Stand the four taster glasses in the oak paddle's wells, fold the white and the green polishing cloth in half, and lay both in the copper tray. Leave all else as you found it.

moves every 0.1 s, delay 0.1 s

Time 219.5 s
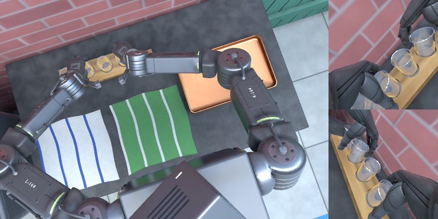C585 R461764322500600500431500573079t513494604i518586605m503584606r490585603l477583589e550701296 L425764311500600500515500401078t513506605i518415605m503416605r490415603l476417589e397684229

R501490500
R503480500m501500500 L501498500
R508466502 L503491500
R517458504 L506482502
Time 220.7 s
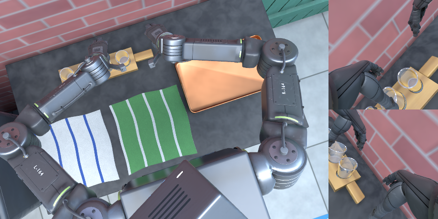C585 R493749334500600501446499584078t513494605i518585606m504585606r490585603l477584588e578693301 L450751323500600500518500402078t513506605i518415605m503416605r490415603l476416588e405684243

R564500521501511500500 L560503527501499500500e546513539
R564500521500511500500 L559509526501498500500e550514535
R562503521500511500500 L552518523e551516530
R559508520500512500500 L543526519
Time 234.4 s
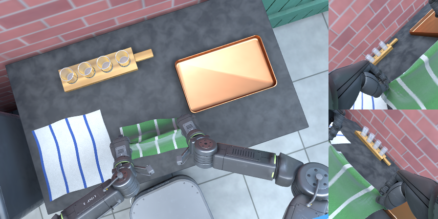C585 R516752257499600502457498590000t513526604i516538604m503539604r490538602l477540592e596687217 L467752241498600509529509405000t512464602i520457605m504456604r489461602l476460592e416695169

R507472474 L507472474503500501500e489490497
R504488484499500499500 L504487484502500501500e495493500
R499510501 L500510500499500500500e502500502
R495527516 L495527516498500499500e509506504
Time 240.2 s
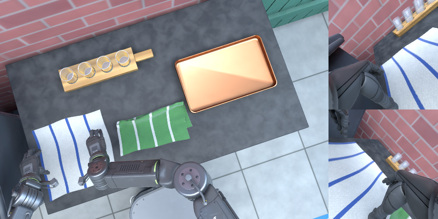C585 R437765240499600501457499590077t513494604i517582606m503585605r489585602l477584588e520695218 L387765225500600501544501410076t512506605i518417606m503415606r489415602l477416588e389684138

hold
Li500498499
hold
R503499500 L503499500
L504498500
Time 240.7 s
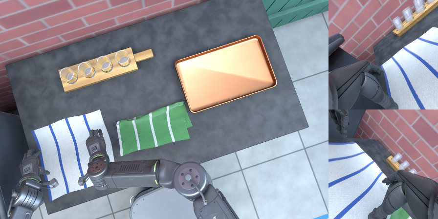C585 R437765240499600501457499590077t513494604i517582606m503585605r489585602l477584588e520695217 L387765225500600501544501410076t512506605i518418606m503415606r489415602l477416588e389684138

hold
hold
hold
R504505500 L504506501
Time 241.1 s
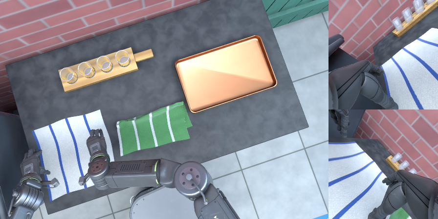C585 R438765240499600501457499590077t513494604i517582606m503585605r489585602l477584588e520695218 L387765225500600501543501410076t512506605i518419607m503415606r489415602l477416588e389684138

R507512501 L506512502500500501500
R509519502 L508520503500501501500
R509523502 L508523503
R506522501 L506522502
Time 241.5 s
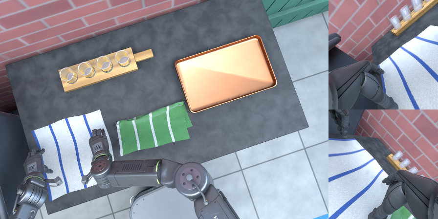C585 R439769241499600501457499590077t513494604i517582606m503585605r489585602l477584588e521696217 L389769226499600501543501410076t512506605i518419607m503415606r489415602l477416588e390686139

R504518500 L504519500
R502514499 L502514500
R502511500 L502511499
R502508500 L501507500
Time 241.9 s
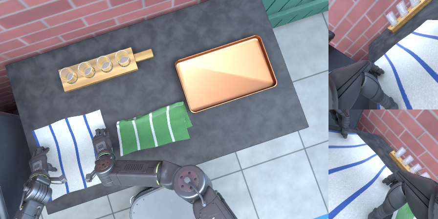C585 R440775241499600501457499590077t513494604i517582606m503585605r489585602l477584588e520699215 L390776226499600501543501410076t512506605i518419607m503415606r489415602l477416588e393690142

R502505499 L501505499
R501503499 L501503499t500498501i500495499r500502500l499501500
Lt500490502i500499500m500502500r500504500l500502501
Ri500503498 Lt501483502i500503500m500504500
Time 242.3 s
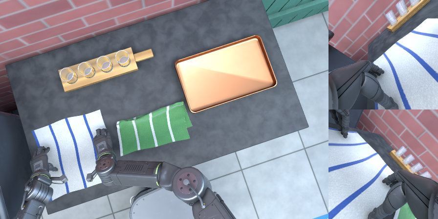C585 R440777241499600501457498590077t513494604i518582606m503585605r489585602l477584588e519700213 L390777226499600501543502410077t512505605i518417606m503415606r490416602l477418589e394692142

Ri500504498m501499500 Lt501479502i500508502m500506500
Ri500504497 Lt501479502
Ri500505497 Lt501484501i500505501r500501500l500501500
Rt500502501i500505498m500498501l500499500 Lt501489500i500502500m500501500
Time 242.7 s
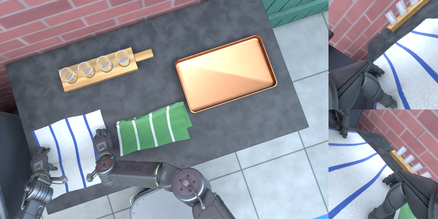C585 R440777241499600501457499590078t512494604i517584606m503585605r489585602l477584588e519700213 L390777226499600501543501410067t512500606i518420607m503419605r490419602l477419589e394692142

R501503500t500507500i500497500m500492500r500494500l500495503 Lt501479500i500507501m500503500r500502500
R501504500t500512500i500489501m500487500r500489500l500490504 Lt502468497i500513501m500506500
R501505500i500484501r500489500l500489503 Lt502468497i500513501m500507500r500502500l499498499
Rt500507501i500486501m500500501r500489500l500491502 Lt502470496i500511500r500502500l499499500
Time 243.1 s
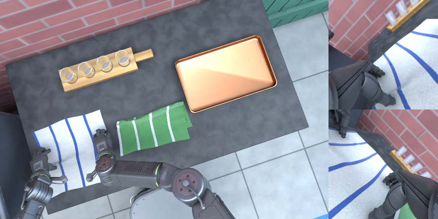C585 R440777241499600501457499590072t512496604i517579605m503582605r489577602l477577591e519700213 L390777226499600501543501410053t512491606i517428608m503424605r490421602l478423591e394692142

Rt500499500i500487500r500488500l500489500 Lt502477494i500508498m500505499r500504500l499501500
R501504501i500488500r500488500l500490500 L500505500t502479490i500516494m500514498r500509500l499505501
R502504500t500503500i500495500m500499500r500497500l500499500 Lt502481490i500524491m500524497r500513500l500511501
Rt501518501i500494500m500496500r500505500l500507500 Li500524492r500516500l500515501
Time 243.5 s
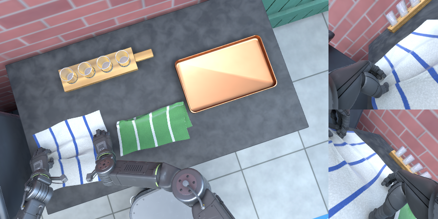C585 R440777241499600502457498590067t512495604i517571605m503578605r489564603l477564592e519700213 L390777227499600502543502410013t515461599i517436606m503435604r490427602l477426592e394692143

Rt502532499i500488499m500493500 L502504497t497523507i500501500m500501501r500511500l500510500
Rt502540497i500483498m500490500l500504500 L502503497t497531509i500494502m500493502
R501500500500500500500t503538495i500483497m500490499r500500499l500499500 L501499500500500500500t497534508i500493502m500491502
Rt503537493i500487497m500490499r500495500l500495500 Lt498521503i500494501
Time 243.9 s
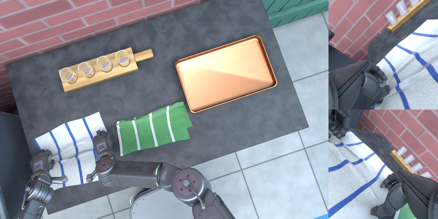C585 R440777240499600501457499590046t512507605i517559604m503572605r489570602l477572592e519700213 L390777226499600502543502410018t513473603i517443605m503442604r490440602l477438592e394692142

Rt503531489i500487497m500487498r500491500l500491500 Lt499517502i500495501m500498501
Rt502516493i500487497m500486498r500486500l500487500 Lt499514501i500499500m500501500
Rt501509496i499489498m501488499r500487500l500488500 Li500502500m500501500
Rt500503500i499491498r500490500l500490500 Lt499510501
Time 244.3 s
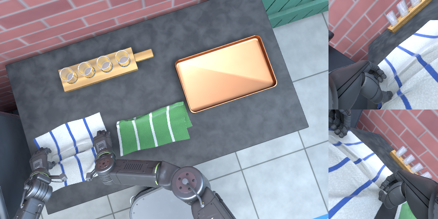C585 R440777242499600501457498590002t514539598i518549603m503557603r489559602l477560592e519700213 L389777228499600502543502410032t512484604i518438606m503440605r490440602l477438592e394692143

Rt500501500i499492498r500493500l500493500 Lt500498501i500506500m500505500r500505500l500505500
R501500500t500502500i500492498m500497501r500494500l500494500 Lt500494500i500506500
R501501500t500502500l500495500 Lt500493500i500506500m500505500r500505500l500505500
Rt500502500i500492498r500497500 Lt500491499i500507500m500505500r500505500l500505500
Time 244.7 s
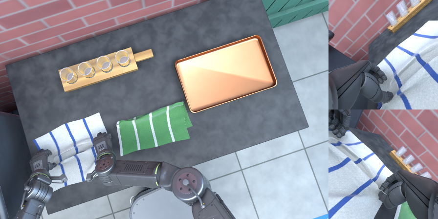C585 R440777241499600502457498590000t514538600i517548604m504552603r489549602l477551592e519700213 L390776227499600502543502410028t512485605i518444606m503444605r490444602l477442592e394692142

Ri500492498m500498500r500497500l500497499 Li500506500m500505500r500505500l500505500
R501501499501500500500i500491498m500498500 Lt500496499i500507500m500505500r500505500l500506500
Rm500498500r500498500l500498500 L500502500501500501500i500507500m500505500r500505500l500506500
Rt500504499m500498499r500498500 Li500507500m500505500r500505500l500506500
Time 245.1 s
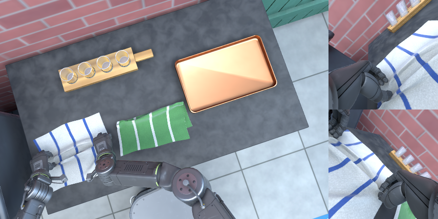C585 R440777241499600502457497590000t514536601i518547605m504550604r489546602l477547591e519700213 L390777227499600502543502410019t512483605i518452606m503450605r490450602l476448592e394692142

Ri499491497m500497499r500498500l500498500 L500502499i500507499m500505500r500505500l500506500
Li500507498m500506500r500505500l501506500
Rm500498500 Lm500506500r500505500l501506500
Rt500505499i500490497r500499500 Lm500506500r500505500l501506500
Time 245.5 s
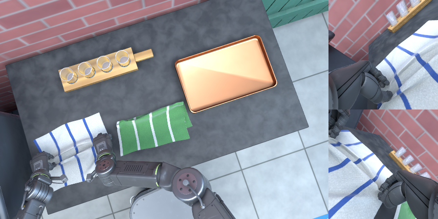C585 R440777241499600503457497590000t514536601i517547605m504549604r489544603l476545592e519700213 L390777227499600502543503410013t512483605i518459605m503456606r490456602l477456592e394692142

Lt500494499i500499500m500501499r500505500
R501502499m500498499r500499500l501499500 Lt501488498i500503499m500502498
Rt500507498i499490496m500497499r500498500l501498500 Lt501482497i499506498m500502498
Lt502480496i499508497m500504499
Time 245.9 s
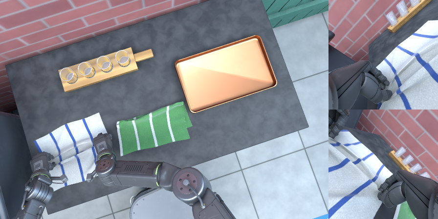C585 R440777242499600503457497590000t514536602i518546606m504548604r489543603l477545592e519700213 L390777227499600502543503410006t513479604i518461605m503460604r490461602l477460592e394692142

Ri499490496 Lt501485496i499507497
R501501499i499489496l500499500 L500499500t501489497i499506497m501504499
R501497499 L501495499t501489497m501504499
R501492499 L501490499
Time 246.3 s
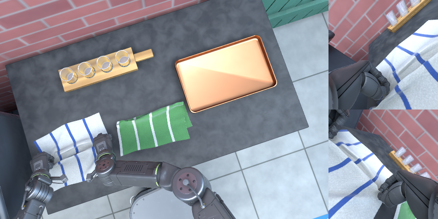C585 R440777241499600503457497590000t513536602i517546606m504548604r489541603l477543592e519700213 L389777227498600502543503410000t513469603i518464604m504463604r490462602l477461592e394692142

R501484499t501508497 L501482499
R502478499500500501500 L501477499t502490497
R502476499 L502476499
R502480500 L502480500
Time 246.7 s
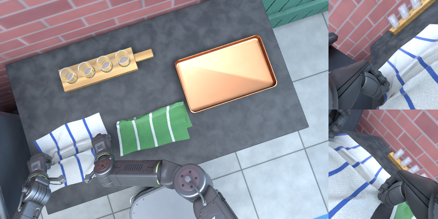C585 R440772241499600503457497590000t513536602i517546606m504548604r489541603l477543592e521698216 L389772227498600503543503410000t512468603i518463604m504464604r490462602l477461592e392690140

R501488500 Lt502490496i499505497m500501498r500499500l500499500
Li499504498m500499499r500496500l500496500
hold
L501499499t501494498i499503499m500499500
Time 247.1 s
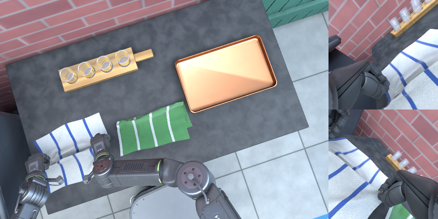C585 R440768242498600503457497590000t513536602i517546606m504548604r489541603l477543592e522696218 L389768227498600503543503410000t512467603i518461604m504462604r490460602l477459592e391687139

Lt501502501i499500500m500498501r500499500
Lt500503501i500499500m500497501r500499500l499498500
R502503500 L502499497t500509502i501491502m499489502r499492501l498491501
R502506500 L502500496t500516502i501479502m499480502r499479501l498481501
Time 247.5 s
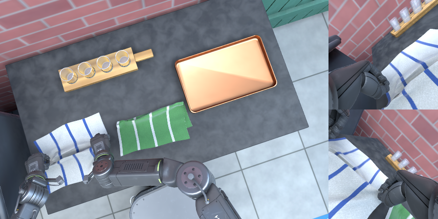C585 R440768241498600503457497590000t513536602i517546606m504548604r489541603l477543592e522696218 L389768227498600503543503410000t512469603i518459605m504459605r490457602l477456592e391687139

R501508499 L503500495499499500500t500520501i500475501m500472501r500476500l499478501
R501508499 L503500494i499479499m500480499r501483499l500484500
R501507499 L503500494499499499500r501491499l501491499
R502507500 L503500494r500495499l502494498
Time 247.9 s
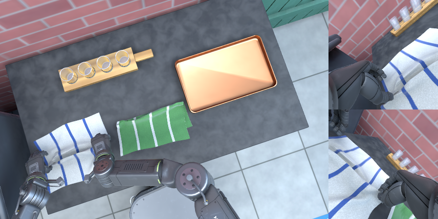C585 R440771241498600502457497590000t513536602i517546606m504548604r489541603l477543592e521697217 L390768225498600502544502410042t512488605i518434606m503433606r489434602l475434593e390687138

R502507500 L502500495r500497500
R501507499 L502500495m500499500
R501507499 L502500495499500500500
R501506499 L502500495
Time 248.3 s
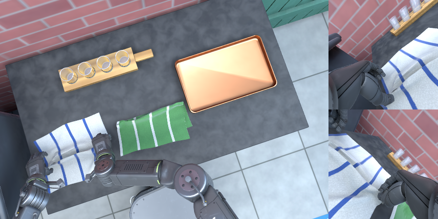C585 R440773241498600502457497590000t513536602i517546606m504548604r489541603l477543592e521698216 L390768224499600501544502410046t512490605i517431606m503431605r489430602l477429591e390687137

R502504499
L502499498
hold
hold
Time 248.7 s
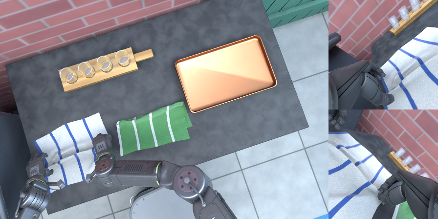C585 R440775241498600503457497590000t513536602i517546606m504548604r489541603l477543592e520699215 L390768223499600501544501410047t512490605i517431605m503431605r490430602l477429591e390687137

R501499500
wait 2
L501502499500499500500
L501506499
L502511499
L502514499
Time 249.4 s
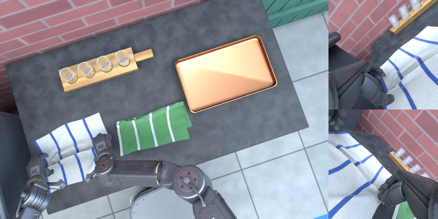C585 R440775241498600503457497590000t513536602i517546606m504548604r489541603l477543592e520699215 L390770223500600500545501410047t512490605i517431605m503431605r490430602l477429591e390688137

L501514499500500500500
L501513500
L501510500
L501508500
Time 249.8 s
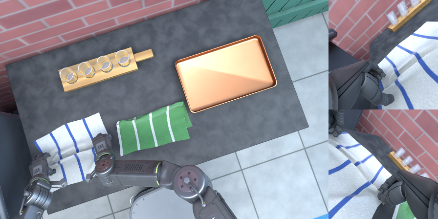C585 R440775242498600503457497590000t513536602i517546606m504548604r489541603l477543592e520699215 L390775223500600500545500410047t512490605i517431605m503431605r490430602l477429591e392690138

L501506499
L502505499
L502503499
hold
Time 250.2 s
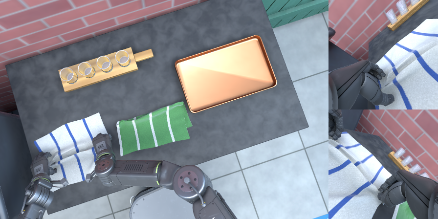C585 R440775241498600503457497590000t513536602i517546606m504548604r489541603l477543592e520699215 L390777223500600501545501410047t512490605i517431605m503431605r490430602l477429591e393692139

Lt501500500
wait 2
Lt501496500i500504500m500504500r500504500l500505500
L501503499t501495500i500505500m500505500r500505500l500506500
L501504499501500500500r500505500l500506500
Li500505500m500505500r500505500l500506500
